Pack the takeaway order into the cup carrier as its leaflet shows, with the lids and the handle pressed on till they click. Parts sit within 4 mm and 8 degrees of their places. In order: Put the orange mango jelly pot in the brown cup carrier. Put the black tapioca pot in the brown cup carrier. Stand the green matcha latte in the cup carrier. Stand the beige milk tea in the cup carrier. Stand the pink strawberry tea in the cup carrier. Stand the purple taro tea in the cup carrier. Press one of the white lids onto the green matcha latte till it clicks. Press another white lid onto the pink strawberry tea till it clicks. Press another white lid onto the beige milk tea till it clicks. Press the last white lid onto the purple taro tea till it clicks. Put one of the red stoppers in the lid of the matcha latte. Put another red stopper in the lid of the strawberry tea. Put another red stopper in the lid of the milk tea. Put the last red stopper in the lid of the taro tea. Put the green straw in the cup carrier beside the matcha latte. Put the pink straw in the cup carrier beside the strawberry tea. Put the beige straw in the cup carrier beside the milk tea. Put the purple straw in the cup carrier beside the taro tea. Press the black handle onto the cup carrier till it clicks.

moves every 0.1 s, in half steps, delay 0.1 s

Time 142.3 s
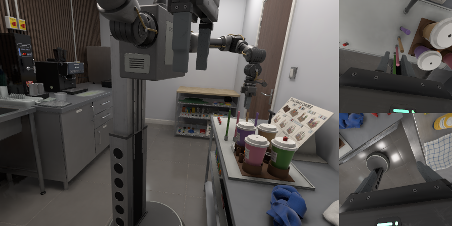C516 R510504333500600500460500408110e450421343 L617562521500600500485500401033e606468572

L490506617
L491512614
L490518612
L490526612
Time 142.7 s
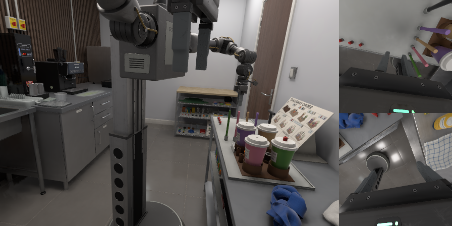C516 R509504333500600500460500408110e450421343 L615564545500600500485500401033e595470594

L490534609
L490542609
L491546607
L492550604
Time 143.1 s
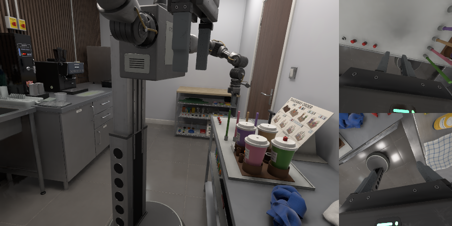C516 R509504333500600500460500408110e450422343 L613571567500600500485500401033e582475609

L491552602
L491552602
L492552600
L491554602
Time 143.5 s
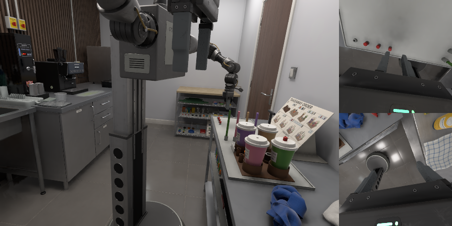C516 R509504333500600500460500408110e450421343 L611582588500600500485500401033e571478617

L491552602
L492550600
L492550591
L493546576
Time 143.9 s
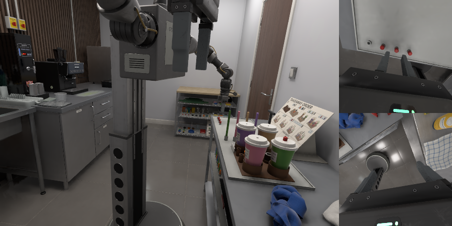C516 R509504333500600500460500408110e450421343 L609593609499600500485500401033e567480621

L495538555
L498530530
L498520510
L499510503
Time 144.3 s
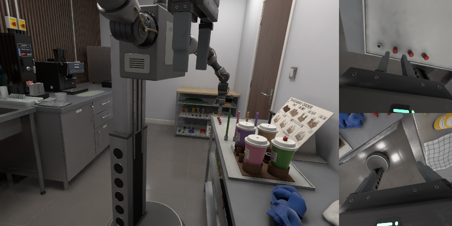C516 R510504333500600500460500408110e450421343 L608601619500600500485500401033e568483620

hold
hold
L500524500
L500546500
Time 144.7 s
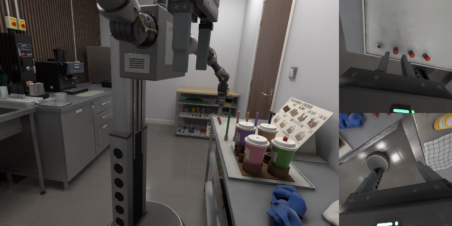C516 R509504333500600500460500408110e450421343 L608601619500600500485500401033e568483619

L499546498e517530484
L502532499501500497477
L500516500
L500506500500500500500
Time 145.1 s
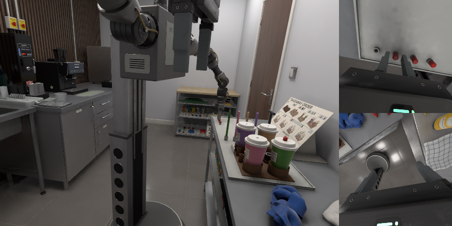C516 R510504333500600500460500408110e450422343 L609610619500600500485500401033e572488616

hold
L500500500500500500500
hold
L500500500
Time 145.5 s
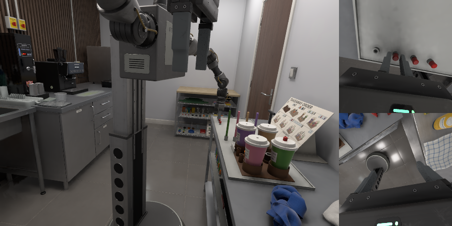C516 R509504333500600500460500408110e450422343 L608610619500600500485500401017e572489616

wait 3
L500500500500500500490
hold
hold
L498472492
L499446480
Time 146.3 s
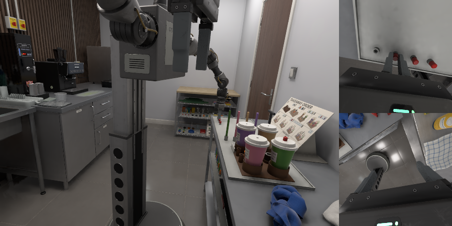C516 R510504333500600500460500408110e450422343 L608610619500600500485500401015e572489616

L497428452
L494428426
L494432408
L496436403
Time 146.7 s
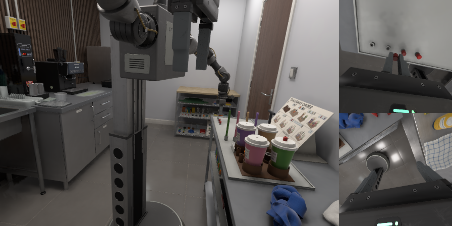C516 R509504333500600500460500408110e450422343 L608598610501600500485500401015e566482621

L496436403
L496438403
L494438404
L493438402
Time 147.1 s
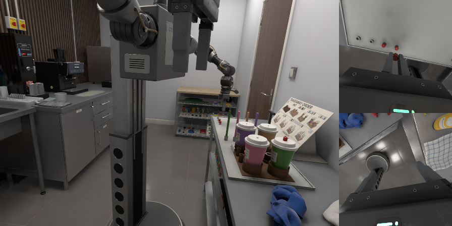C516 R510504333500600500460500408110e450422343 L607584590501600500485500401015e566480621

L493436402
L495438398e552486465
L495442398
L495446398
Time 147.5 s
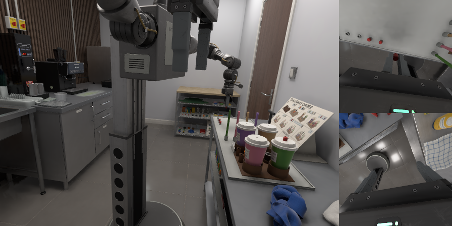C516 R509504333500600500460500408110e450421343 L605571570501600500485500401015e574478616

L494454395e573476436
Re500498500 L492460391e577458420
L493468386e580446407
L492478388e572458402
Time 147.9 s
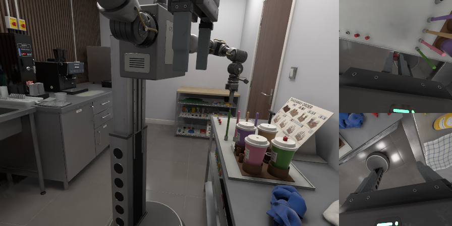C516 R510504333500600500460500408110e450421343 L604561549501600500485500401015e588473603

L493486386e568472389
L492494384
L492498384
L492500384
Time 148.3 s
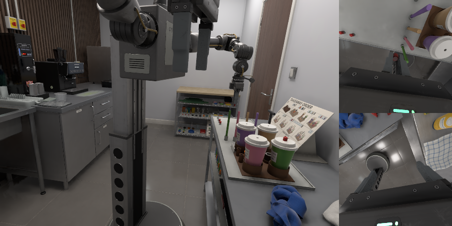C516 R509504333500600500460500408110e450421343 L603558525501600501485501401015e602466581

L492500384e535478375
L492502384e527476377
L493502386e517486380
L493502386
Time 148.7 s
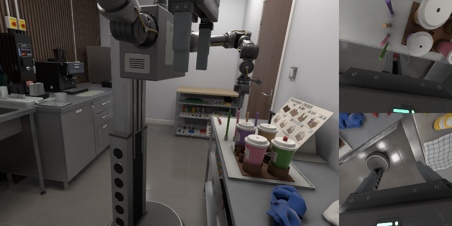C516 R510504333500600500460500408110e450421343 L601558498500600500485501401015e611463549

L494502387
L493504386
L492506387
L492504384
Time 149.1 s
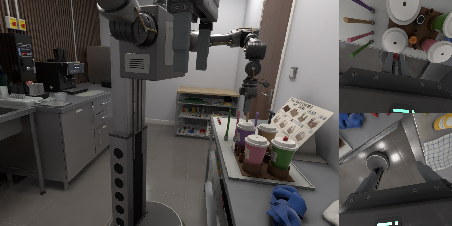C516 R510504333500600500460500408110e450421343 L600559478500600501485501401015e611464531

L492504384e476504391
L492504384
L494504387
L494508395
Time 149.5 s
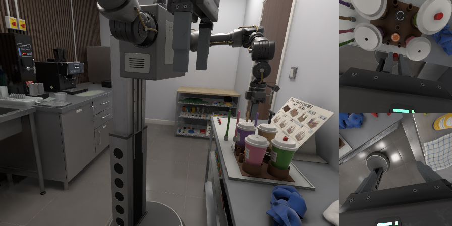C516 R510504333500600500460500408110e450421343 L599560454500600501485501401015e606466508

L495518414
L497528440
L500532470
L501526493
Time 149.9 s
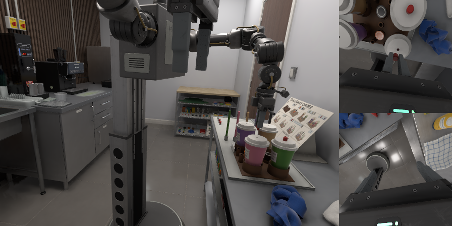C516 R509504332500600500460500408110e450421343 L597564435500600501485501401015e599470491

L501516502
hold
hold
hold
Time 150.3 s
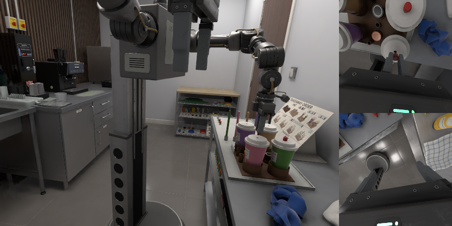C516 R510504333500600500460500408110e450421343 L598567435500600500485500401015e598473490

L500508500
L501514502501500502500
L499520503
L501520502
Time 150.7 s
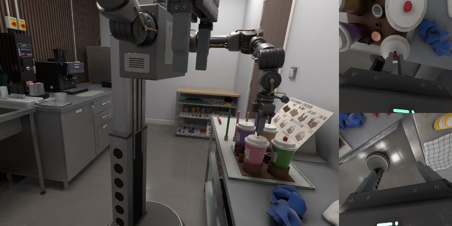C516 R509504333500600500460500408110e450421343 L597569434500600500485500401015e598474490

L501520502
L500516500
L498512501
L498508501
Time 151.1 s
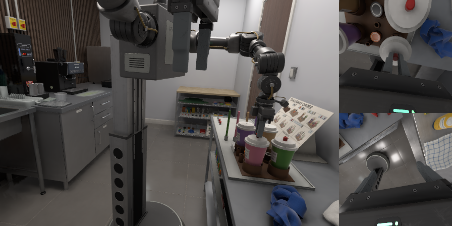C516 R510504333500600500460500408110e450421343 L598573435500600501485501401015e597476489

hold
L500502500
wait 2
L500502500500500500518
hold
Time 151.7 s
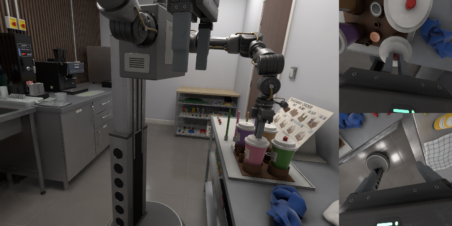C516 R509504333500600500460500408110e450421343 L597573435500600500485500401015e597477489

hold
hold
L501484502
L500456504
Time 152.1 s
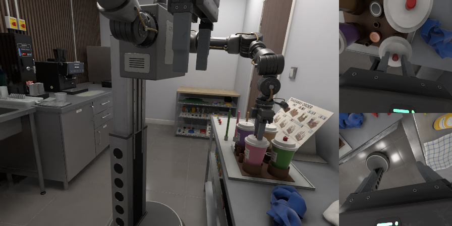C516 R510504333500600500460500408110e450421343 L597574435500600501485500401033e597477489

L501440527
L502440563e534448563
L504454593e544458590
L508474612e543474602
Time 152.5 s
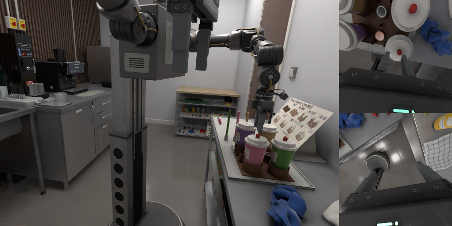C516 R509504332500600500460500408110e450421343 L598564440500600500485500401033e601470496

L508490616e538486605
L507498614e531490604
L507498614e524490609
L505498615e519490612
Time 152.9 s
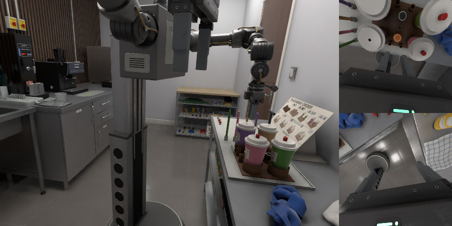C516 R510504333500600500460500408110e450421343 L599560466500600500485500401033e610465522

L503498616
L506496613
L505498615
L506498613
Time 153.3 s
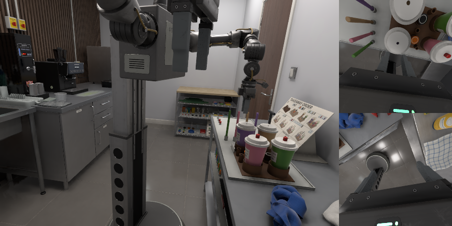C516 R509504333500600500460500408110e450421343 L600560486500600500485500401033e611464540

L506498613
L507500614e476498617
L504500614e469494616
L504500614
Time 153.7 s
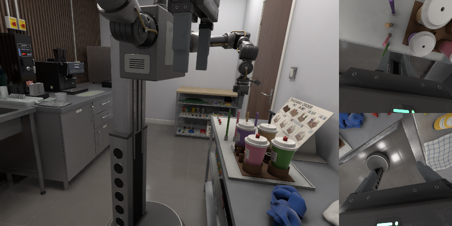C516 R510504333500600500460500408110e450421343 L602559512500600500485500401033e607464570

L506502613500500500500
L506506613
L506512613
L505522611
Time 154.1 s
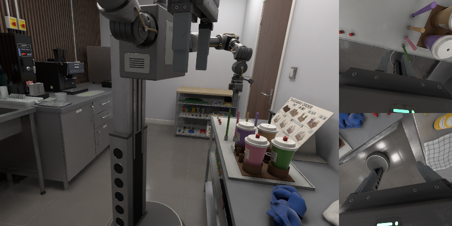C516 R510504333500600500460500408110e450421343 L603560536500600500485500401033e595467593

L507532610
L506540608
L505546602
L504554597
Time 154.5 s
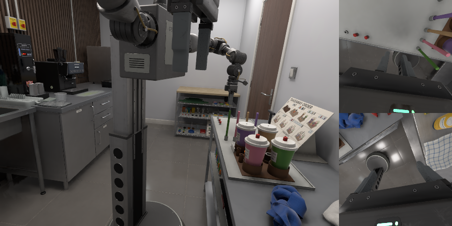C516 R509504333500600500460500408110e450421343 L604566555500600500485500401033e584471607

L505560595
L505562595
L505562595
L505562595
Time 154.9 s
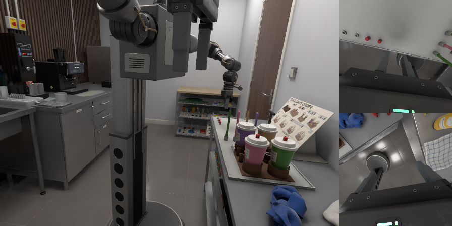C516 R509504333500600500460500408110e450421343 L605579578499600500485500401033e572477617

L504562593
L503562591
L503558582e487518505
L505550568e494520501
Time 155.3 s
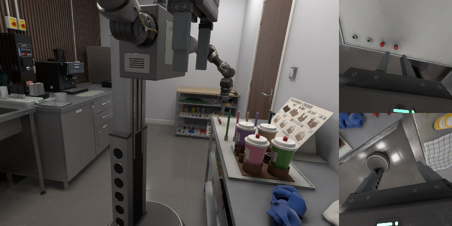C516 R509504333500600500460500408110e450421343 L606591594499600500485500401033e568480619

L502540546e505516497
L502530524
L502520508
hold
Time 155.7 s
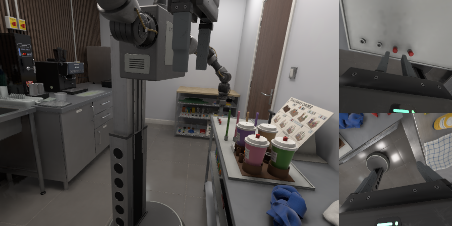C516 R510504333500600500460500408110e450422343 L606600605500600500485500401033e569483619

hold
hold
hold
L500524500
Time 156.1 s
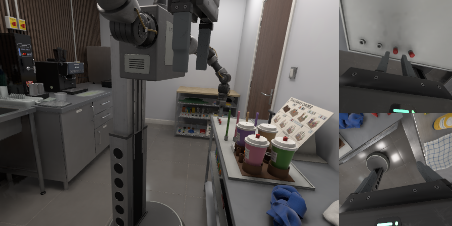C516 R509504333500600500460500408110e450421343 L606601605500600500485500401033e569483619

L500546500
L499548498
L499532498500500500477e507524492
L498516501e499516498
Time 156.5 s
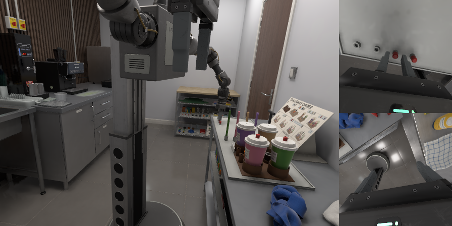C516 R510504333500600500460500408110e450421343 L606609605500600500485500401033e573487616

L498506501e499504498
L500500500
hold
hold
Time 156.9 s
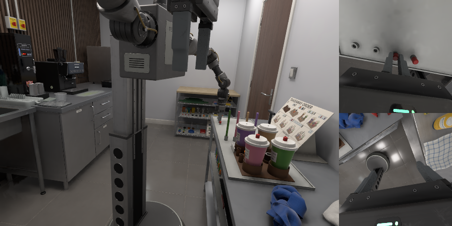C516 R509504333500600500460500408110e450421343 L606610605500600500485500401015e573488615

L500500500500500500490
hold
hold
hold
hold
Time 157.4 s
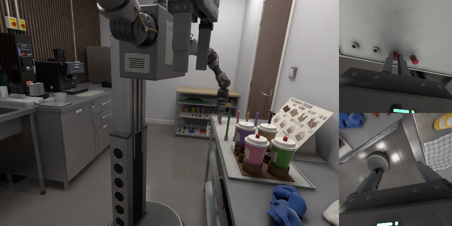C516 R509504333500600500460500408110e450421343 L606610605500600500485500401015e573488615

L502472492
L504444478
L510428447
L514430420
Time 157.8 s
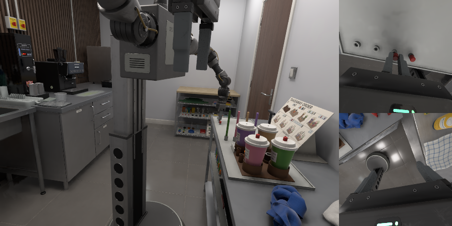C516 R510504333500600500460500408110e450421343 L607605603500600500485500401015e571486617

L520432401
L522436397
L522440397
L521440396
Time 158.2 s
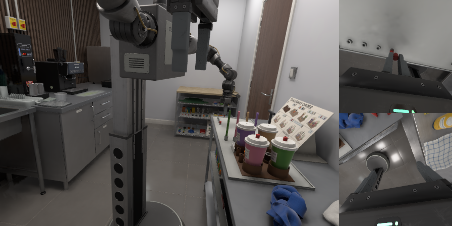C516 R509504333500600500460500408110e450421343 L610591585500600500485500401015e573482616

L520438397
L520438398e557486449
L520438397e558482444
L520440397e558476439
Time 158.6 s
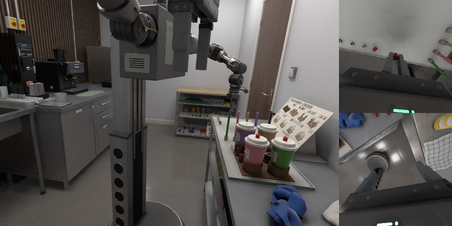C516 R509504333500600500460500408110e450421343 L614578564500600500485500401015e583481608

L520442397e557474433
L520442398e560460425
L520442397e557448415
L520446394e553444408
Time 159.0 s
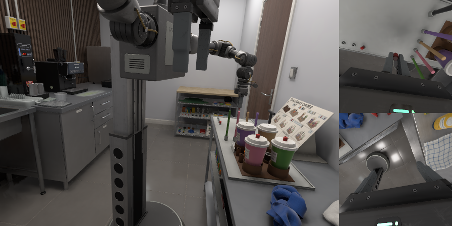C516 R510504333500600500460500408110e450421343 L618566543500600500485500401015e595475594

L520454389e549446397
L522464388e543458393
L525478385e538474389
L523492386
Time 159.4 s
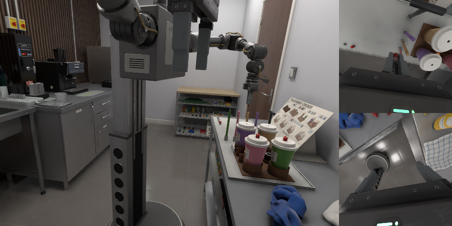C516 R509504333500600500460500408110e450421343 L623556521500600500485500401015e605464574

L524502383
L522512384
L522518384
L521524391
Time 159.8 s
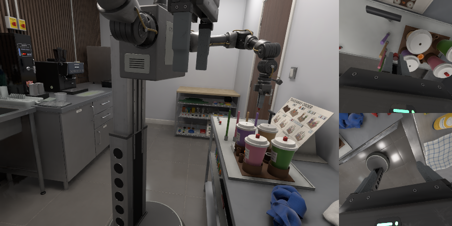C516 R510504333500600500460500408110e450421343 L627556497499600500485500401015e611464550

L517534414
L511542440
L507538471
L503530494
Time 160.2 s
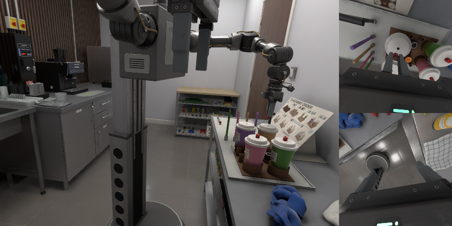C516 R509504332500600500460500408110e450421343 L631563478499600500485500401015e611470531

L500518504
L499508503
hold
hold
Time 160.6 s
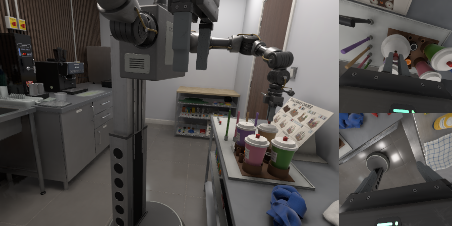C516 R510504333500600500460500408110e450421343 L631567478500600500485500401015e611473529

hold
hold
hold
L499506503
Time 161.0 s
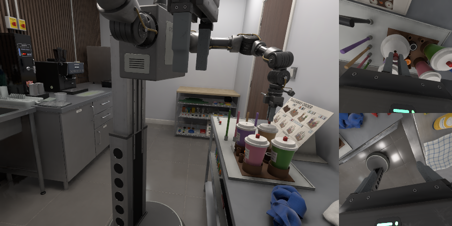C516 R509504332500600500460500408110e450421343 L631567477500600500485500401015e611473529

L500512500
L500518500
L500520500
L501520502
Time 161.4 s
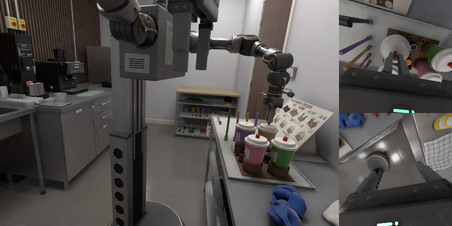C516 R509504333500600500460500408110e450421343 L631569477500600500485500401015e611474529

L501518502
L500512500
L498508501
hold
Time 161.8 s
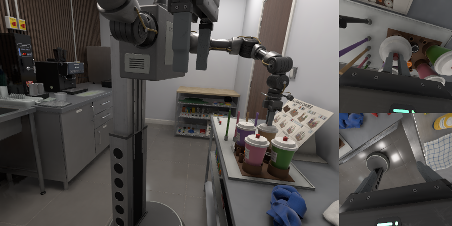C516 R510504333500600500460500408110e450421343 L631573478500600500485500401015e611477528

L500502500
hold
hold
L500502500500500500518
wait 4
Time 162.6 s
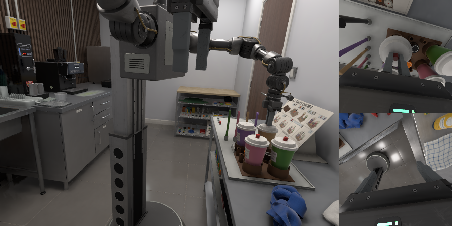C516 R509504333500600500460500408110e450421343 L631573478500600500485500401015e611477528

hold
hold
hold
L498482501
